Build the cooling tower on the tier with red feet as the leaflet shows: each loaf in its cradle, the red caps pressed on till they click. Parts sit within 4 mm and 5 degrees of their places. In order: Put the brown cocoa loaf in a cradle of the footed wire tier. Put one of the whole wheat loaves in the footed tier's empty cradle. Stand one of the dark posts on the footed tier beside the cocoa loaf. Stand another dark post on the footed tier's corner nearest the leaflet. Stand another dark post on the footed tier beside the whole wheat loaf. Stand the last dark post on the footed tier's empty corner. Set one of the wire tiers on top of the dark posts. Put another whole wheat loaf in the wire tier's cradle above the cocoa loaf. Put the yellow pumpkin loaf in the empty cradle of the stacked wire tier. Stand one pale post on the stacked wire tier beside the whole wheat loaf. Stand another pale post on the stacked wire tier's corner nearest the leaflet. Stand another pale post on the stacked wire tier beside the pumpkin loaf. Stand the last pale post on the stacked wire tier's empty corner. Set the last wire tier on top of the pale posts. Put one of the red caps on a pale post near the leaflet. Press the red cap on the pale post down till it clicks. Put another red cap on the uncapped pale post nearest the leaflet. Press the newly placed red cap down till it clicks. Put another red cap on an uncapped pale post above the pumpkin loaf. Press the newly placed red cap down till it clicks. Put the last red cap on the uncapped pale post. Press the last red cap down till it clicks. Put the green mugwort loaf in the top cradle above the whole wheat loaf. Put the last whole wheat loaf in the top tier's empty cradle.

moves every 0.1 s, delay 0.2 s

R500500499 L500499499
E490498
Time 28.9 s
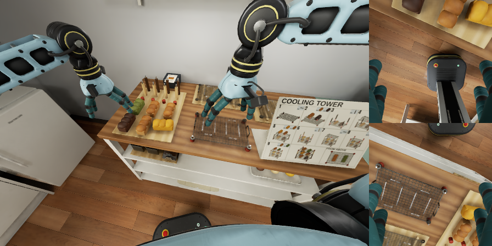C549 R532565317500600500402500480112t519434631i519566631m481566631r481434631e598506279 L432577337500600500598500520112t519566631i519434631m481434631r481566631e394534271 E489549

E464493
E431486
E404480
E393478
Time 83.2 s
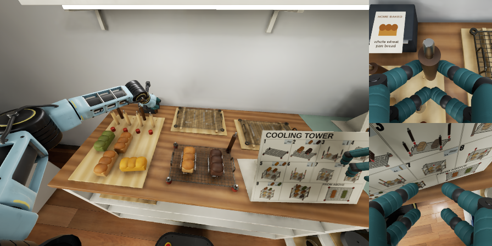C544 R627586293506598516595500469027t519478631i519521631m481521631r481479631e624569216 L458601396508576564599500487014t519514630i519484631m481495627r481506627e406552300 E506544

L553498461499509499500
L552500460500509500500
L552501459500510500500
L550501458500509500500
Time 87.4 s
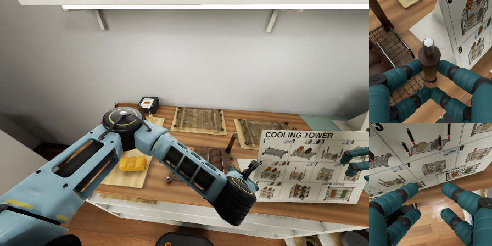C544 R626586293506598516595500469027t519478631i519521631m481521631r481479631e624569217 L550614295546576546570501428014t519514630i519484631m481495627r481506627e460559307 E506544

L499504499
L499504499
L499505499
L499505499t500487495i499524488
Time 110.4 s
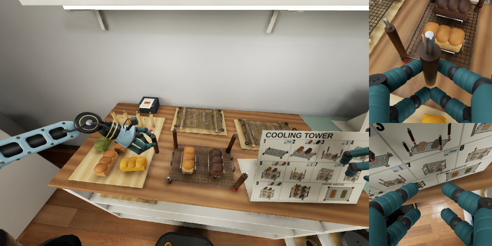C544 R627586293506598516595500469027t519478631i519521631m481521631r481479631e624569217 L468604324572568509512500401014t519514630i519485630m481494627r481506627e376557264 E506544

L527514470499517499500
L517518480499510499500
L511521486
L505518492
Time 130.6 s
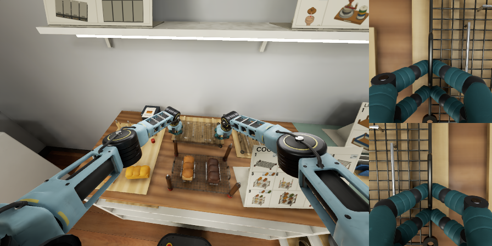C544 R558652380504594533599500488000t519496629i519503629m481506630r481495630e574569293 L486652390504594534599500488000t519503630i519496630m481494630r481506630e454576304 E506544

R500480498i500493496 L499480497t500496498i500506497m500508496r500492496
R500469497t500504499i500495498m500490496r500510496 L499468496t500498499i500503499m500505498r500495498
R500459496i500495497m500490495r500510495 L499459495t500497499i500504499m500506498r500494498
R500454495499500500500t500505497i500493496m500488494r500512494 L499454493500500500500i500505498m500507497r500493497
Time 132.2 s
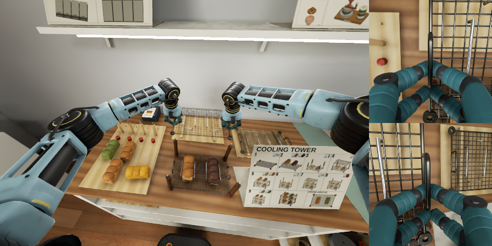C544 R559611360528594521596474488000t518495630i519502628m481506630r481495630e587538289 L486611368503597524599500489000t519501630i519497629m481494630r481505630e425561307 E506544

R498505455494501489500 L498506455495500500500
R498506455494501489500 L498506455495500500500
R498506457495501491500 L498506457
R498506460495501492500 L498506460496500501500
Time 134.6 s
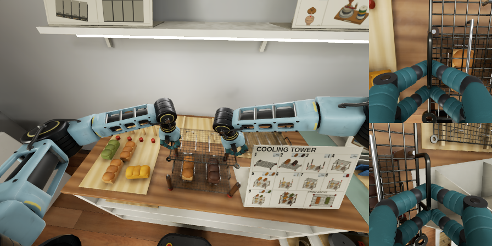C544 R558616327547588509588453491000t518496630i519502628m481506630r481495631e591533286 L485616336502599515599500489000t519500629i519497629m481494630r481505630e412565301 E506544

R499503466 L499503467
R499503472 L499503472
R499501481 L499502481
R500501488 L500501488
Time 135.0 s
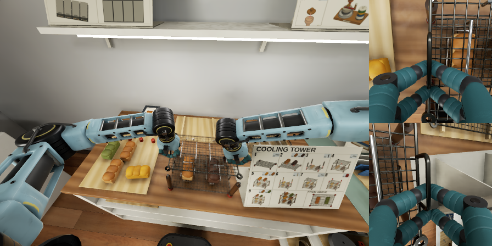C544 R558617317547587510588454490000t518496630i519502628m481506630r481495631e593532285 L485618326502599516599500490000t519501630i519497629m481494630r481505630e409567300 E506544

L500500494501500500500
hold
hold
hold
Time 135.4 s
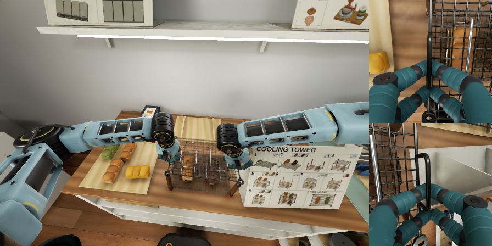C544 R558617314547587510588453490000t518495630i519502628m481506630r481495631e594532284 L485618323502599516599500490000t519501630i519496630m481494630r481505630e408567299 E506544

hold
hold
hold
R500500500 L500499498
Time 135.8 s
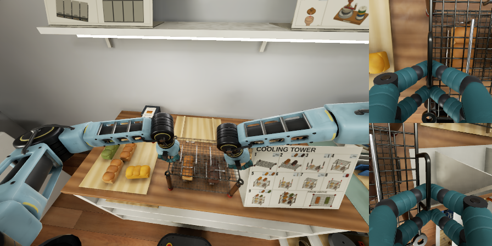C544 R558617314547587510588453490000t518496630i519502628m481506630r481495631e594532284 L484618323502599516599500490000t519502630i519496630m481494630r481505630e408567299 E506544

hold
hold
hold
R499499498
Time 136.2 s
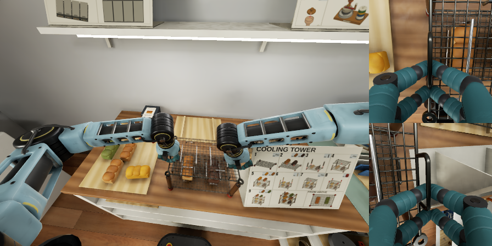C544 R558618314547588510588453490000t518496630i519502628m481506630r481495631e594532284 L484618323502599516599500490000t519502630i519496630m481494630r481505630e408567299 E506544

R499500498 L500501499
R499502498 L500502498
R500503499 L500503498
R500503499 L500503498
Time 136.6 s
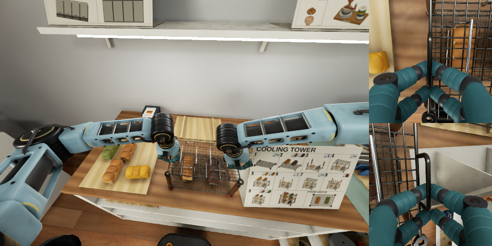C544 R558618314547587510588453490000t518496630i519502628m481506630r481495631e594533284 L484619323502599516599500490000t519501630i519497629m481494630r481505630e408567299 E506544

R500503499 L500504499
R500504498 L500505499
R500505498 L500505499
R500506499 L500505499
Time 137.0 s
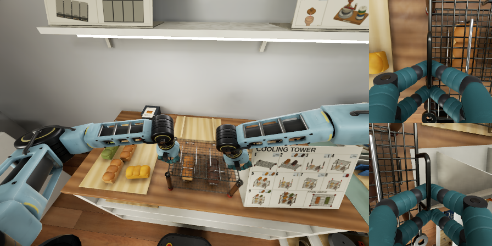C544 R558620314547588510588453490000t518496630i519502628m481506630r481495631e593533285 L484621322502599516599500490000t519501630i519496630m481494630r481505630e408568299 E506544

R500506499 L500505499i500512494
R500506499 L500506499
R499506499 L500506498i500513493
R499506499 L499506498
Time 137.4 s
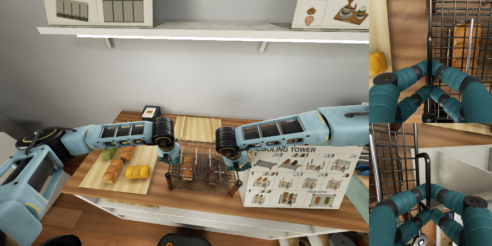C544 R558622314548587510588453490000t518496630i519502628m481506630r481495631e593535285 L485623323502599516599500490000t519501630i519496630m481494630r481505630e409569299 E506544

R499506499 L499506498
R500506498 L499505499
L500503499
hold
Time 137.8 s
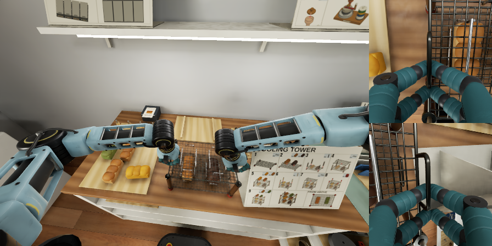C544 R558624314548587510588453490000t518495630i519502628m481506630r481495631e592536286 L484625322502599516599500490000t519501630i519496630m481494630r481505630e408570299 E506544

R500499499
hold
L500501499m500514493
Rt500506498i500494498m500489495r500511495 L500500499t500491495
Rt500501500i500501501m500497499r500503499 Lt500501499i500505497m500503498r500498498
R499498499t500492500i500511502m500507500r500493500 L500498499t500519502i500483501m500482502r500519502
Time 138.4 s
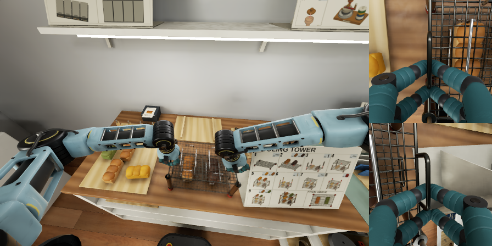C544 R558625314547587510588453490000t518495630i519502628m481506631r481495631e592536286 L484626323502599516599500490000t519504631i519493631m481494630r481505630e408570299 E506544

R499497499t500488500i500514501m500512500r500488500 L500497499t500530501i500468500m500467501r500533501
R498497498i500512501r500489500 L500496499t500531500i500468501m500468501r500534501
R498497498i500508501 L500496499r500527498
R498496498r500495500 L500495499t500509499i500491499m500491499r500511499
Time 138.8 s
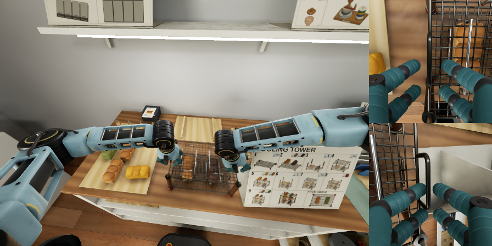C544 R557624314547587510588453490014t518484631i519514630m481515631r481486631e592536286 L484625323502599516599500490047t519531632i519469632m481469632r481531632e408570299 E506544

R498495499t500499500r500496501 L500492499
R497493498 L500489499
R494488498r500499500 L500485499
R492482497r500501500 L500480499
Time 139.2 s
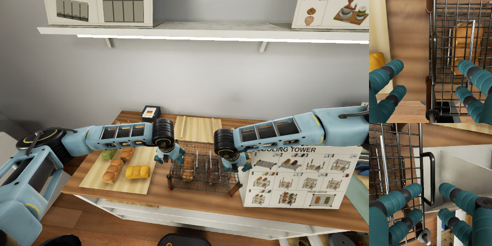C544 R556623314547587510588453490020t518482631i519518631m481518631r481481631e592535286 L484623323502599516599500489064t519540631i519460631m481460631r481541631e408569299 E506544

R493473497r500501500 L496475501r500499501
R496465498 L488473504
R501454500 L473484511r500499500
R505445503e509475483 L458499518502500500500r500499500
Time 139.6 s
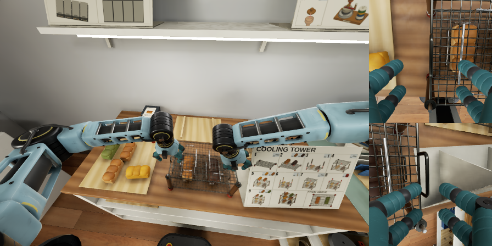C544 R554615314547588510588454490020t518482631i519518631m481518631r481482631e592531285 L483615323502599516599500490064t519540631i519460631m481460631r481541631e407566299 E506544

R514443508e513476479 L448512523503500500500
R522446513501500501500 L444517524503500500500
R530457517505498505500 L444519524503500500500
R537468519510496510500 L445520524503500500500
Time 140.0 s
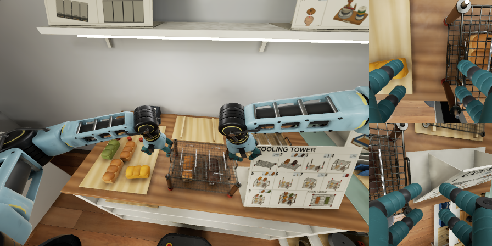C544 R558596316547588511588454490020t518482631i519518631m481518631r481482631e598523278 L467617331502598519599500489064t519540631i519460631m481460631r481541631e396564291 E506544

R545478523513495513500 L446519524503500500500
R551484527514495513500 L446519524503500501500
R554488530513494513500 L445519524503500501500
R555489531513494512500 L445520524503500500500
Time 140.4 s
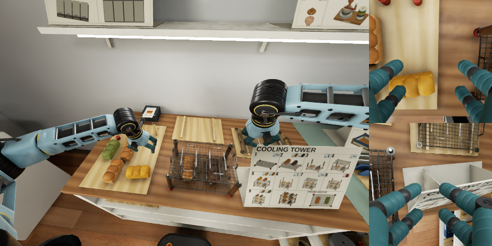C544 R572587325533591524594469490020t518482631i519518631m481518631r481482631e612527263 L448624340503598521599499489064t519540631i519460631m481460631r481540631e386564281 E506544

R556490532513495512500 L444520524504500500500
R556490531514495512500 L445520524504499500500
R553491529513495512500 L450521521
R549492526512496511500e509514480 L458523518503500500500
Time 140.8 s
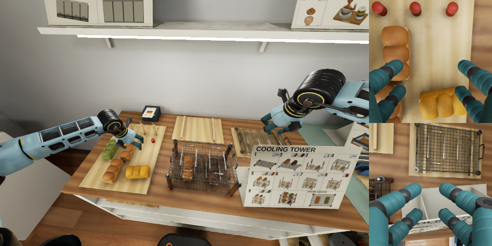C544 R590583337516591539599485493020t518482631i519518631m481518631r481482631e622536250 L429631349503597525599500489064t519540631i519460631m481460631r481540631e382563274 E506544

R540494522510497509500 L471525512
R531495517508497506500 L482524507
R520496511506498504500 L492519502
R512497506 L497512500
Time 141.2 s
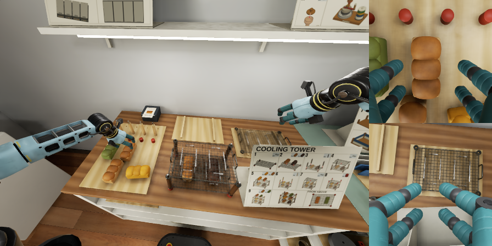C544 R605581345504586550600498497020t518482631i519518631m481518631r481482631e625540244 L417640354503596527599500489064t519540631i519460631m481460631r481540631e382565273 E506544

R506498502 L500506499
hold
hold
hold
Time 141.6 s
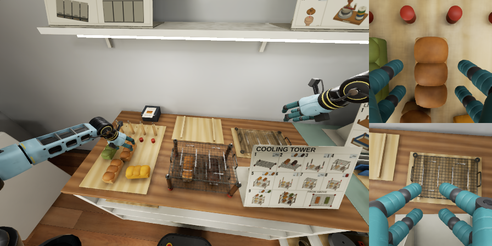C544 R608580347502585553600500498020t518482631i519518631m481518631r481482631e625541244 L416643354503596527599500489064t519540631i519460631m481460631r481540631e382566274 E506544

hold
L500502499
L500504499
L500506499
L500507499
L500507499
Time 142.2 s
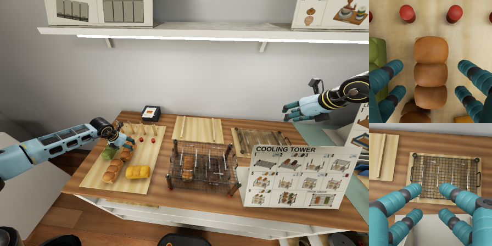C544 R608580347502585553600499498020t518482631i519518631m481518631r481482631e625541244 L416644354503596527599500489064t519540631i519460631m481460631r481540631e383566274 E506544

L500506499
L500506499
L500506499
L500507499
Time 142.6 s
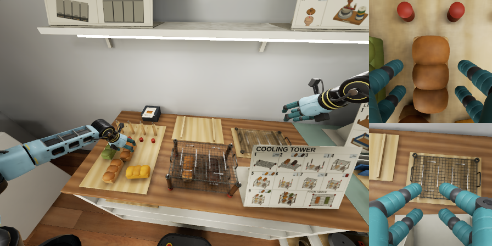C544 R608580347502585553600499498020t518482631i519518631m481518631r481482631e625541244 L416647355503596527599500489064t519540631i519460631m481460631r481540631e383567274 E506544

L500507499
L500507499
L500506499
L501506499
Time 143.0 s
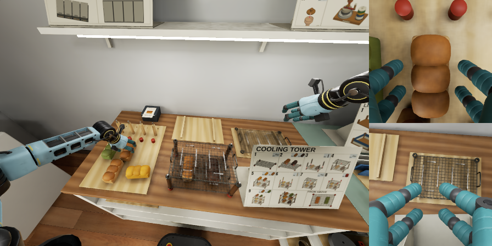C544 R608580347502585553600499498020t518482631i519518631m481518631r481482631e625541244 L416649355503596527599500489064t519540631i519460631m481460631r481540631e384568275 E506544

L501506499
L500506499
L499507499
L499507499
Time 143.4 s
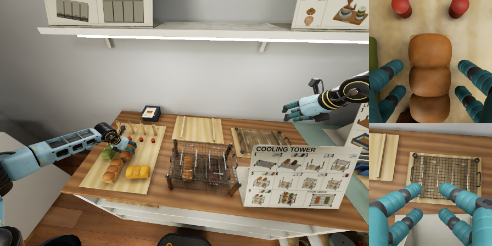C544 R608580347502585553600499498020t518482631i519518631m481518631r481482631e625541244 L416651355503596527599500489064t519540631i519460631m481460631r481540631e384569275 E506544

hold
hold
hold
hold
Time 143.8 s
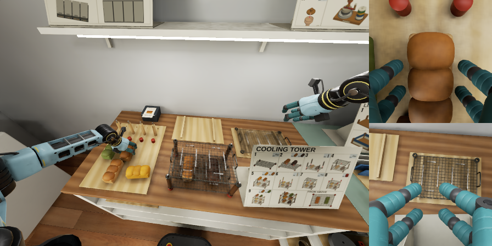C544 R608580347502585553600499498020t518482631i519518631m481518631r481482631e625541244 L416654355503596527599500489064t519540631i519460631m481460631r481540631e385570276 E506544

Lt500495500i500505500m500505500r500495500
hold
Lt500495500i500505500m500505500r500495500
Lt500495500i500505500m500505500r500495500
Lt500495500i500505500m500505500r500495500
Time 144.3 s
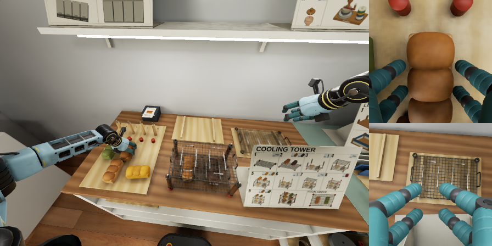C544 R608580347502585553600499498020t518482631i519518631m481518631r481482631e625541244 L416654355503596527599500489055t519536631i519464631m481464631r481536631e384570276 E506544

Lt500498500i500505500m500505500r500495500
Li500502500m500502500r500498500
Lt500496499i500506499m500506499r500494499
L500493499
L500480499
L501463499
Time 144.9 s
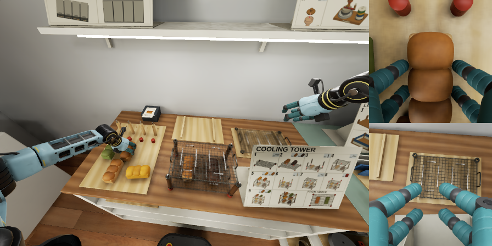C544 R608580347502585553600499498020t518482631i519518631m481518631r481482631e625541244 L416654355503596527599500489049t519532631i519467631m481467631r481533631e384570276 E506544

L500448498
L503438498
L508434497
L517437495
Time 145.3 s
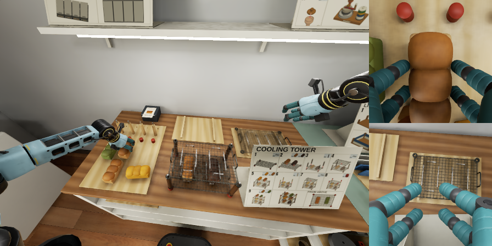C544 R608580347502585553600499498020t518482631i519518631m481518631r481482631e625541244 L416641354503596527599500489047t519531631i519468631m481468631r481531631e382565273 E506544

L531444492e501486506
L543454488e506491513
L554467485
L561478483
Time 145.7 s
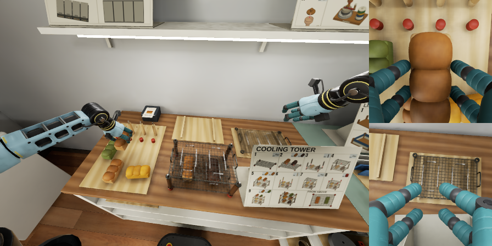C544 R608580347502585553600499498020t518482631i519518631m481518631r481482631e625541244 L423620353503596528599500489046t519531631i519469631m481469631r481531631e381560273 E506544

L565486482
L565489482
L565490482
L565490482
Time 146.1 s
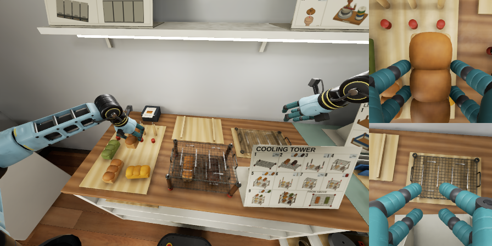C544 R608580347502585553600499498020t518482631i519518631m481518631r481482631e625541244 L444612347503596527599500489046t519531631i519469631m481469631r481531631e387561282 E506544

L565491482e536503535
L565491482e541502535
L565490482e546500534
L564490482
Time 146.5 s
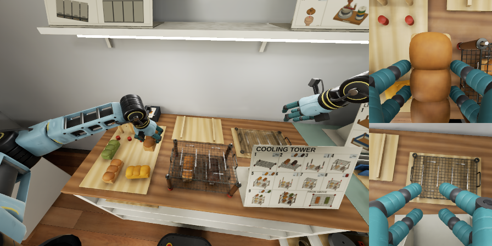C544 R608580347502585553600499498020t518482631i519518631m481518631r481482631e625541244 L467609341503596527599500489046t519531631i519469631m481469631r481531631e399563294 E506544

R499499499 L564490482
L564491482
L564491482
L564491481
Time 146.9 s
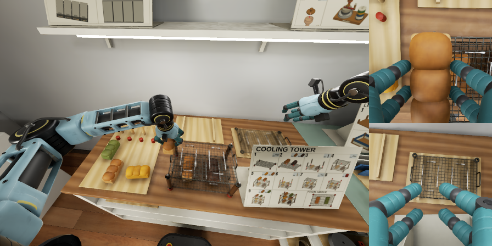C544 R608580347502585553600499497020t518482631i519518631m481518631r481482631e624541244 L490606336502596527599501489045t519531631i519469631m481469631r481531631e417563304 E506544

L564490481501500499500
L564490481
L563492482
L559499483
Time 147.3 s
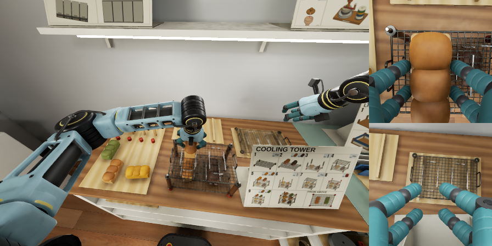C544 R608580347502585553600499497020t518482631i519518631m481518631r481482631e624541244 L512603329502596527599501490045t519531631i519469631m481469631r481531631e438561309 E506544

L551512486
L537523489
L522528493
L509525496
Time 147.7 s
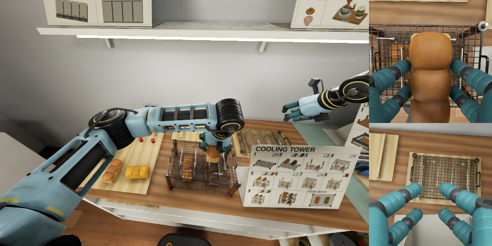C544 R608580347502585553600500497020t518482631i519518631m481518631r481482631e624541244 L532605324502596527599501490045t519531631i519469631m481470631r481531631e456561308 E506544

L501518499
L498511499
hold
hold
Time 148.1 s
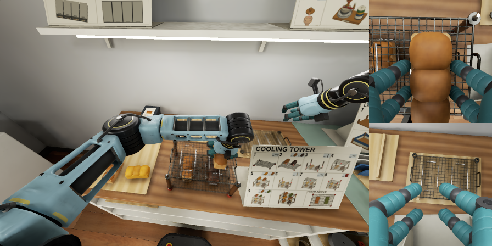C544 R607580347502585553600500498020t518482631i519518631m481518631r481482631e624541244 L537613323502596527599500490045t519531631i519469631m481470631r481531631e458564306 E506544

hold
hold
hold
hold
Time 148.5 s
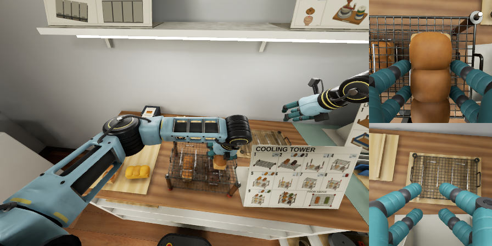C544 R608580347502585553600500498020t518482631i519518631m481518631r481482631e624541244 L537614323503596528599500489045t519531631i519469631m481470631r481531631e458564307 E506544

hold
L498499499
L497499499
hold
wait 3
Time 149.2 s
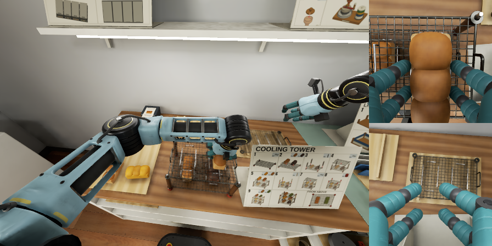C544 R608580347502585553600500498020t518482631i519518631m481518631r481482631e624541244 L536614323503596527599500489045t519531631i519469631m481470631r481531631e458564307 E506544

L499507499
L500515499500501500500
L500519499
L499516499
L499510499
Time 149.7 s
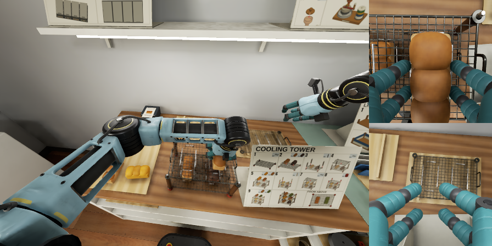C544 R608580347502585553600500498020t518482631i519518631m481518631r481482631e624541244 L536617323503596527599500489045t519531631i519469631m481470631r481531631e458566306 E506544

L498506499
hold
hold
hold
